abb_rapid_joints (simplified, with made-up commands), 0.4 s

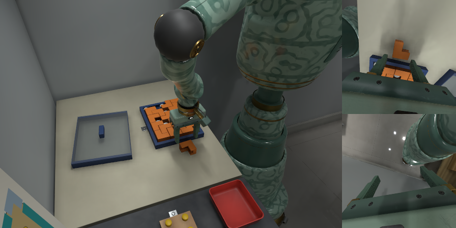R joints -2 60 -54 119 68 -86 80, 130 -282 784, -26 4 -96, 3 100 3, 110. L joints 17 82 -84 122 41 -50 52, 141 386 801, 0 0 -100, 50 87 0, 61. Torso joints 425. Base. Camera -202 898 1410, 48 -60 -64, -78 -63 0
T_ROB_R: MoveAbsJ [-1.6,59.6,-54.4,119.3,67.9,-86.4,80.1], v10, fine, tool0;
T_ROB_R: g_MoveTo 110.0;
T_ROB_L: MoveAbsJ [16.6,82.2,-84.3,121.8,41.0,-50.3,51.7], v10, fine, tool0;
T_ROB_L: g_MoveTo 61.0;
Set_torso [424.9];
Set_base [0.0,0.0,0.0];

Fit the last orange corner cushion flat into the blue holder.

T_ROB_L: MoveAbsJ [15.7,82.7,-84.7,120.7,39.5,-48.1,51.4], v30, fine, tool0;
Set_base [-0.1,0.0,0.0];
